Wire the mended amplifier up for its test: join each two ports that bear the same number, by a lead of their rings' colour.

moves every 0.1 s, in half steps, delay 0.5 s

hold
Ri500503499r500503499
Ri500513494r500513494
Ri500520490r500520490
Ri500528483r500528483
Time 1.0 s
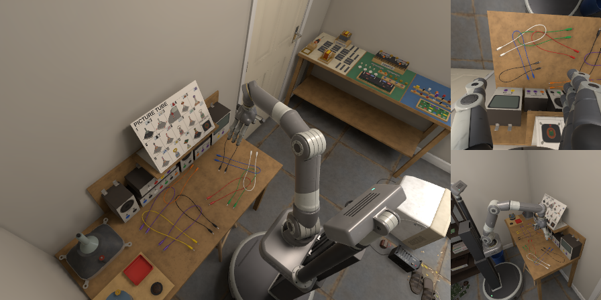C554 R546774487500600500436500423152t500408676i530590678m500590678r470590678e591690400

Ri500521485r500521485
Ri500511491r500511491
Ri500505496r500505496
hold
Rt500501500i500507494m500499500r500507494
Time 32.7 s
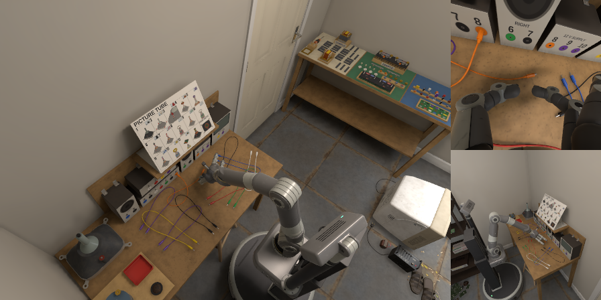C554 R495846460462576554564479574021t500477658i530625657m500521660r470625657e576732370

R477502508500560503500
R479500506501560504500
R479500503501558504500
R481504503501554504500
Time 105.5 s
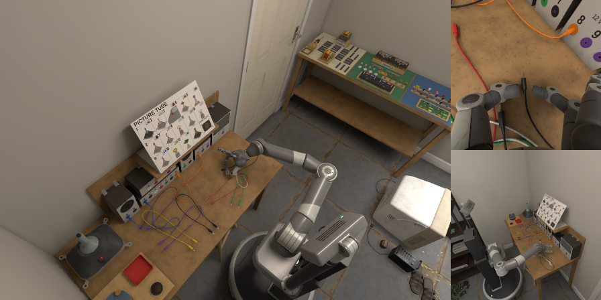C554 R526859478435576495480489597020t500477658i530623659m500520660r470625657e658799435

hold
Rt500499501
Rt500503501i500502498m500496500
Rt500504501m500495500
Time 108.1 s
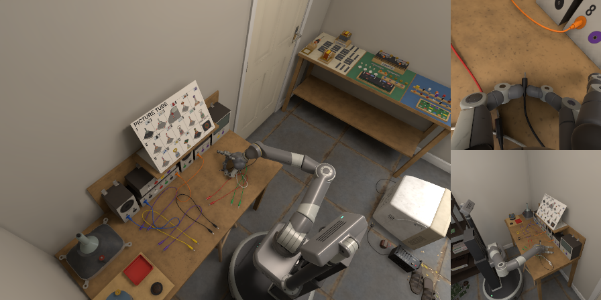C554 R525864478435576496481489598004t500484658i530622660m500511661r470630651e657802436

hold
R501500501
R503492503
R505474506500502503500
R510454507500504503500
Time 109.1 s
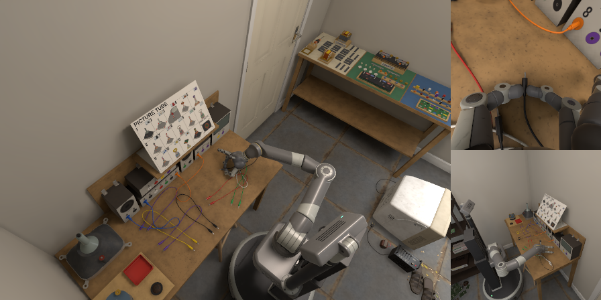C554 R525861479434575496481489598004t500484658i530626656m500511661r470627655e658801436

R514394515499516517500e521484475
R512394516501516518500e522486474
R514394515502516520500e521486475
R514394515502516520500e518484475
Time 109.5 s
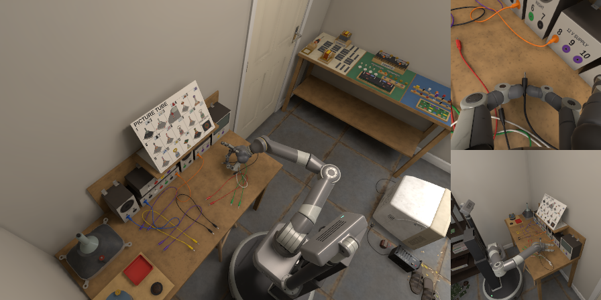C554 R528845482430572500489489599004t500484658i530626656m500511661r470627655e662797432

R514394515502516520500e515486478
R512396516503516519500e512486481
R512396516505516520500e511484479
R514396515505516520500e508480479
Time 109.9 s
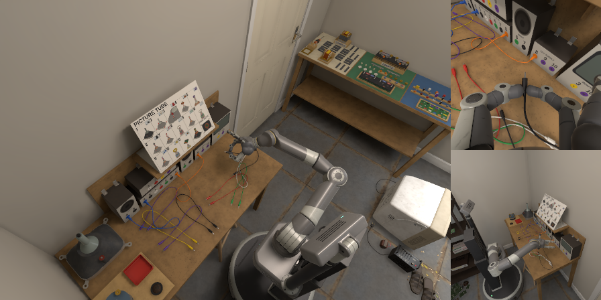C554 R531824485424564508500488599004t500484658i530626656m500511661r470627655e667792426

R514396515506516519500e507480480
R514396515506514519500
R512396516506514519500
R512394516508516520500
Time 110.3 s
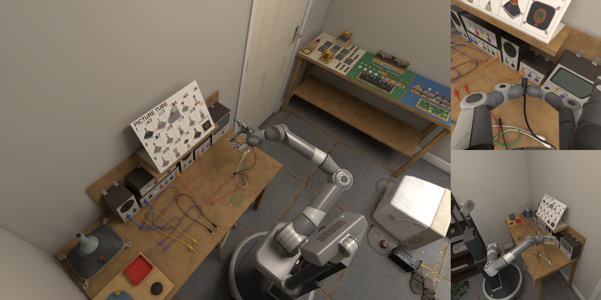C554 R534797489416551520516488598004t500484658i530626656m500511661r470627655e670788421

R511394515509516519500
R514396515511516517500e492470483
R512394516511516517500
R511396517508514517500
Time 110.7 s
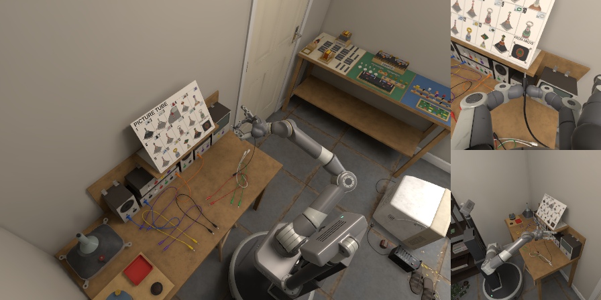C554 R537774493413538532529487595004t500484658i530626656m500511661r470627655e671783416

R511394517509514516500
R510396520511516515500
R509396522511516515500e474458486
R503394524509514513500e463460496
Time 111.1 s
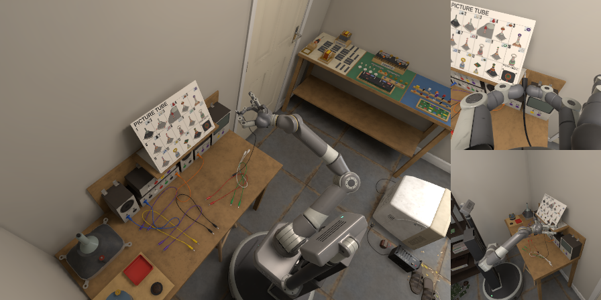C554 R539750496414524544542487590004t500484658i530626655m500511661r470627655e670776412

R497396532509512510500e453460502
R488404543507508507500e437466523
R478416556e422474542
R472446567e420486549
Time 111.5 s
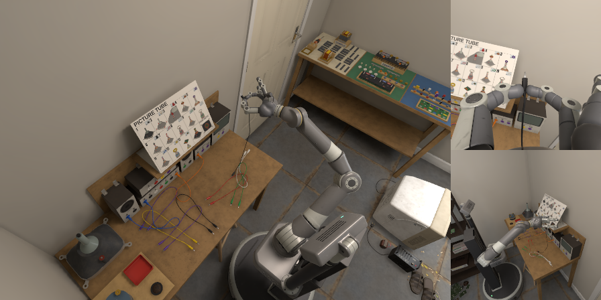C554 R542726501417511555553487583004t500484658i530626655m500511661r470627655e666767408

R469472567e426498549
R473492560
R480504549
R486506532
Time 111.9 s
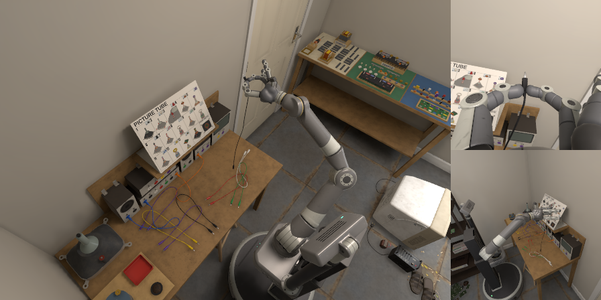C554 R541703508421501561561486578004t500484658i530626655m500511661r470627655e655759410

R492504518
R497502508
hold
hold
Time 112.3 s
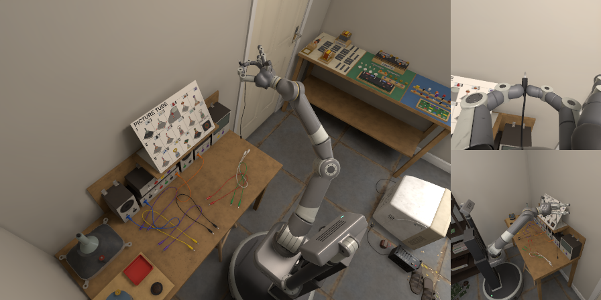C554 R535695522421501561561486578004t500484658i530626655m500511661r470627655e638758421

hold
hold
hold
hold
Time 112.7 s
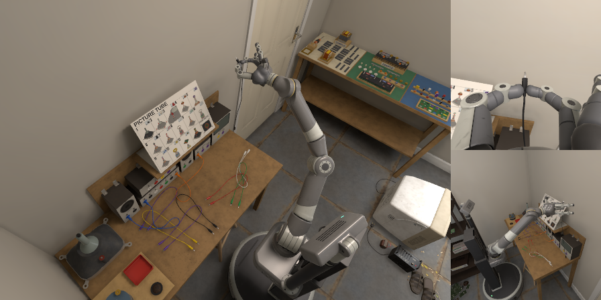C554 R533696527421501562561486578004t500484658i530626655m500511661r470627655e633758424

hold
hold
hold
hold
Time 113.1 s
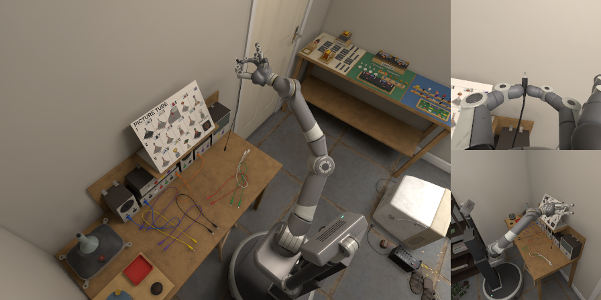C554 R533696527422500562561486578004t500484658i530626655m500511661r470627655e634758424

hold
hold
hold
hold
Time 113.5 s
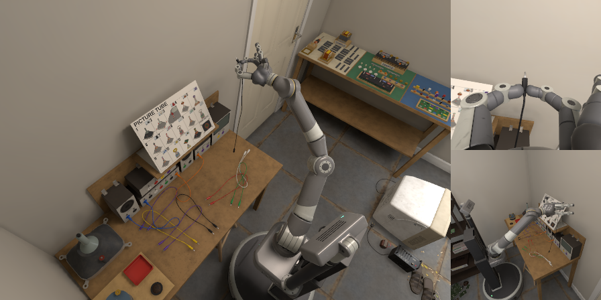C554 R533696527422500562561486578004t500484658i530626655m500511661r470627655e634758424

hold
hold
hold
hold
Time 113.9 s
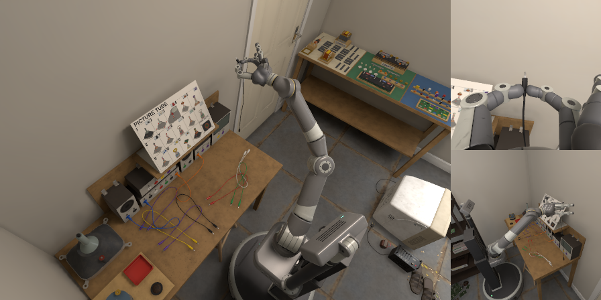C554 R533696527422500562561486578004t500484658i530626655m500511661r470627655e634758424

hold
hold
hold
hold
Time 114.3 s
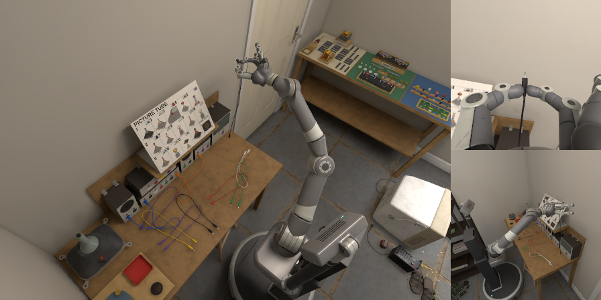C554 R533696527422500562561486578004t500484658i530626655m500511661r470627655e634758424

hold
hold
hold
hold
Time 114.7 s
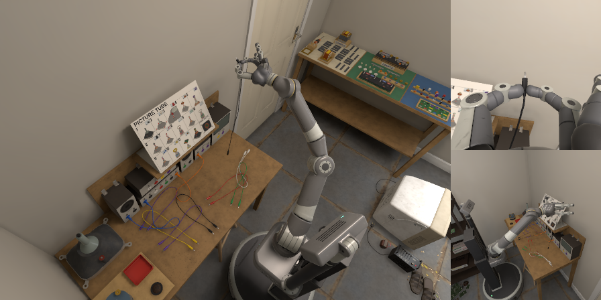C554 R533696527422500562561486578004t500484658i530626655m500511661r470627655e634758424

hold
hold
hold
hold
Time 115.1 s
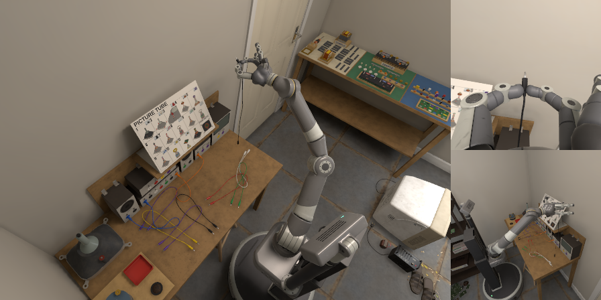C554 R533696527422500562561486578004t500484658i530626655m500511661r470627655e634758424

hold
hold
hold
hold
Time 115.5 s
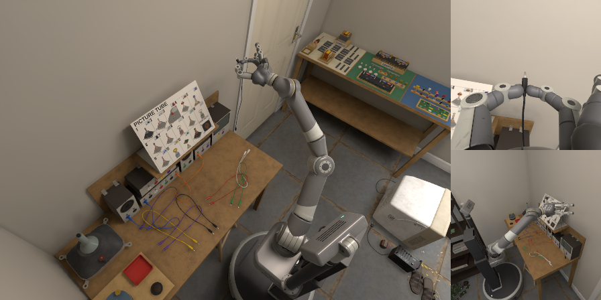C554 R533696527422500562561486578004t500484658i530626655m500511661r470627655e634758424

hold
hold
hold
hold
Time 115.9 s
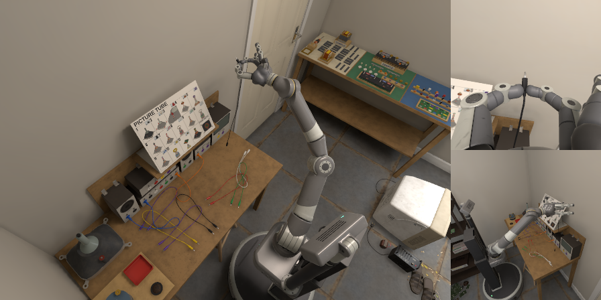C554 R533696527422500562561486578004t500484658i530626655m500511661r470627655e634758424

hold
hold
hold
hold
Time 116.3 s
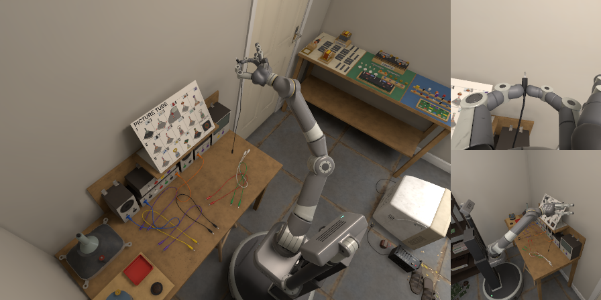C554 R533696527422500562561486578004t500484658i530626655m500511661r470627655e634758424

hold
hold
hold
hold
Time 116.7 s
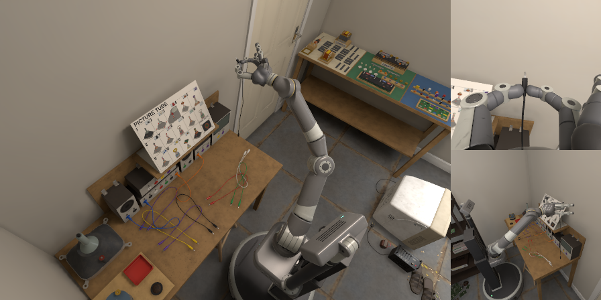C554 R533696527422500562561486578004t500484658i530626655m500511661r470627655e634758424

hold
hold
hold
hold
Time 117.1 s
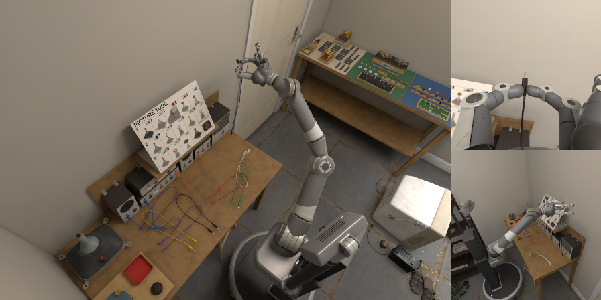C554 R533696527422500562561486578004t500484658i530626655m500511661r470627655e634758424

hold
hold
hold
hold
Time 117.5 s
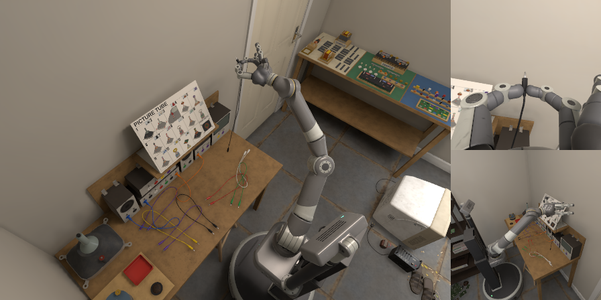C554 R533696527422500562561486578004t500484658i530626655m500511661r470627655e634758424

hold
hold
hold
hold
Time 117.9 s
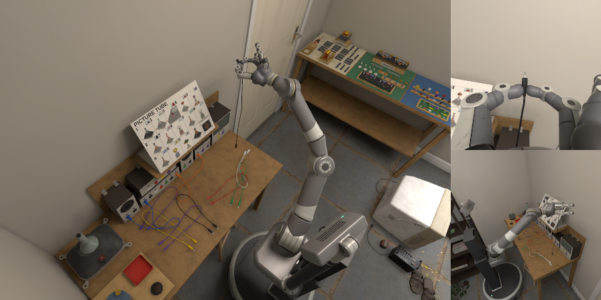C554 R533696527422500562561486578004t500484658i530626655m500511661r470627655e634758424

hold
hold
hold
hold
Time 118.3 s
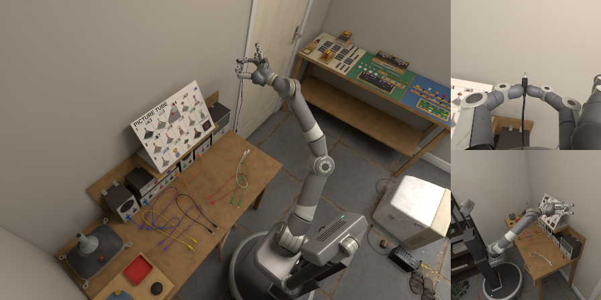C554 R533696527422500562561486578004t500484658i530626655m500511661r470627655e634758424

hold
hold
hold
hold
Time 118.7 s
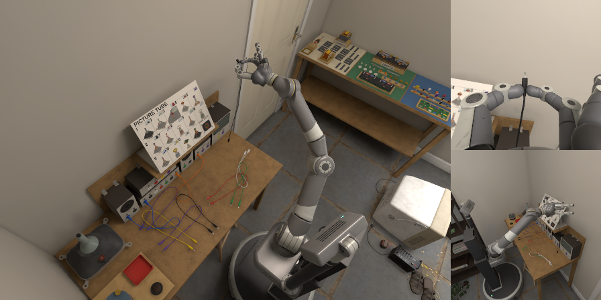C554 R533696527422500562561486578004t500484658i530626655m500511661r470627655e634758424

hold
hold
hold
R499508499
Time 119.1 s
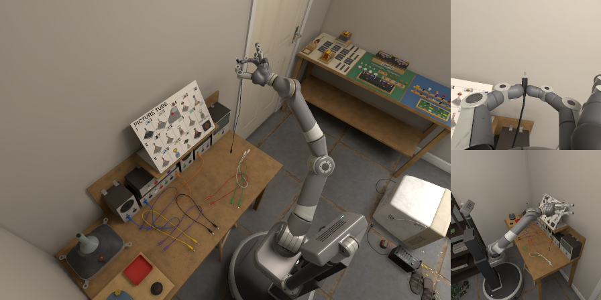C554 R533696527422500562561486578004t500484658i530626655m500511661r470627655e634758424

R499518499
R501530499
R500538500
R500532500
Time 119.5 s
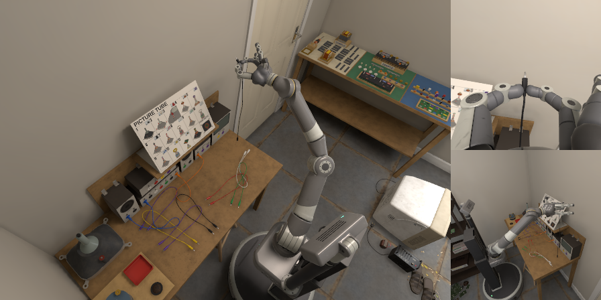C554 R533696527422500562561486578004t500484658i530626655m500511661r470627655e634758424

R500524500
R500516500
R500516500
R500514500
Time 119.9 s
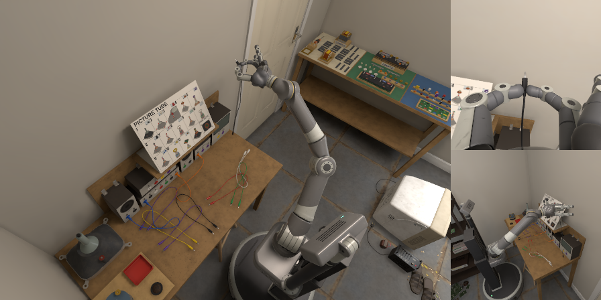C554 R533700527422500562562486578004t500484658i530626655m500511661r470627655e637760423

R501512499
R499512499
R500514500
R500514500
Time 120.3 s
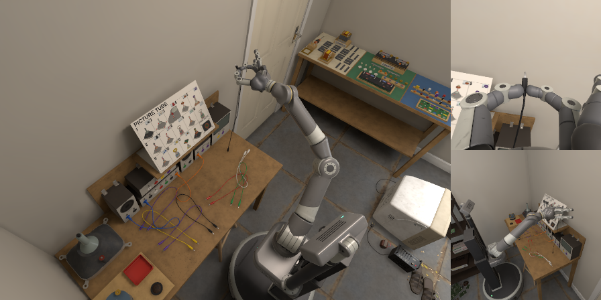C554 R533706527422500562562486578004t500484658i530626655m500511661r470627655e641761423

R500514500e507512505
R500512500
R499512499
R495510488
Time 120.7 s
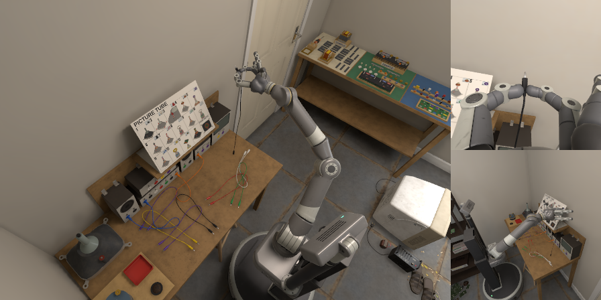C554 R533709527422500562562486578004t500484658i530626655m500511661r470627655e643762423

R488512478499500499500
R473522462495500494500
R461536449492502488500
R453546443488504484500
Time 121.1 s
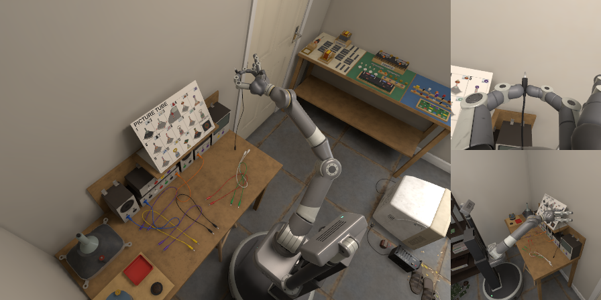C554 R533712527422500562561486578004t500484658i530626655m500511661r470627655e644764423

R449550444484506479500
R447552443483506478500e468450456
R445552440484504479500e466456463
R449552441485504481500e465458462
